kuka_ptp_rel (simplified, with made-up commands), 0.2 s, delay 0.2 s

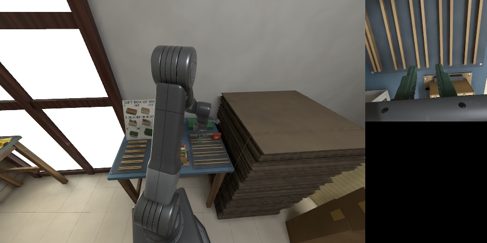R joints 37 36 94 1 50 69, 387 -322 943, 1 1 -100, -96 27 0, 29. Torso joints 478. Base. Camera -89 -31 1530, 73 -26 -63, -34 -94 0

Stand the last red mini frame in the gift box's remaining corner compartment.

PTP_REL {A1 3.15, A2 4.21, A3 -7.95, A4 -0.13, A5 3.81, A6 -2.83}
